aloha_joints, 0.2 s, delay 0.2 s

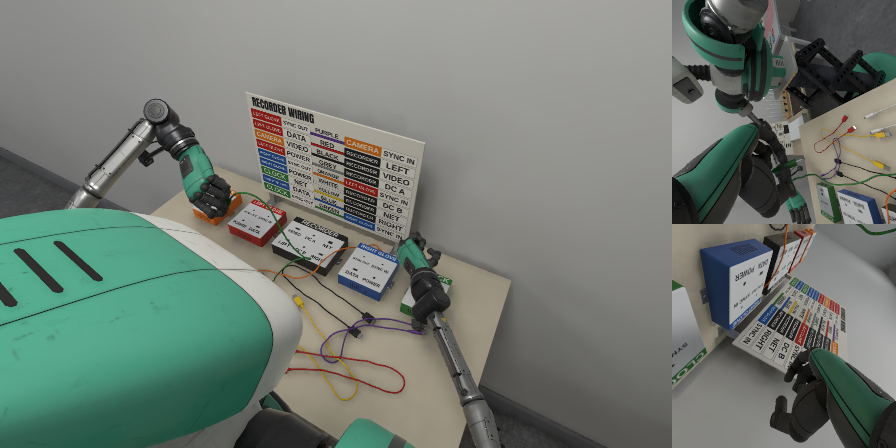R joints 40 32 -54 87 -10 -13 -25, 658 -73 189, 98 -12 -17, 12 99 0, 11, tips 18 29 106, 18 66 108, 6 44 74, -10 40 66, -21 39 60. L joints 37 68 -9 102 131 -105 -122, 382 282 373, 38 -54 -75, 83 56 2, 0, tips 18 -35 106, 20 -54 108, 6 -45 63, -10 -43 56, -22 -42 51. Torso joints 320. Base. Camera -21 -220 917, 61 37 -70, 51 -86 -1
[0.638, 1.188, -0.164, 1.774, 2.280, -1.839, -2.135, 0.00, 0.018, -0.035, 0.106, 0.020, -0.054, 0.108, 0.006, -0.045, 0.063, -0.010, -0.043, 0.056, -0.022, -0.042, 0.051, 0.705, 0.554, -0.946, 1.517, -0.181, -0.221, -0.441, 0.12, 0.018, 0.029, 0.106, 0.018, 0.066, 0.108, 0.006, 0.044, 0.074, -0.010, 0.040, 0.066, -0.021, 0.039, 0.060, 0.320, 0.000, 0.000, 0.000]

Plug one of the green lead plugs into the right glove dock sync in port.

[0.764, 1.135, -0.098, 1.689, 2.439, -1.875, -2.156, 0.01, 0.019, -0.046, 0.101, 0.021, -0.044, 0.101, 0.006, -0.045, 0.063, -0.010, -0.043, 0.056, -0.021, -0.041, 0.052, 0.708, 0.558, -0.948, 1.521, -0.178, -0.224, -0.441, 0.11, 0.018, 0.028, 0.107, 0.018, 0.066, 0.108, 0.006, 0.044, 0.074, -0.010, 0.041, 0.066, -0.021, 0.039, 0.060, 0.319, 0.000, 0.000, 0.000]
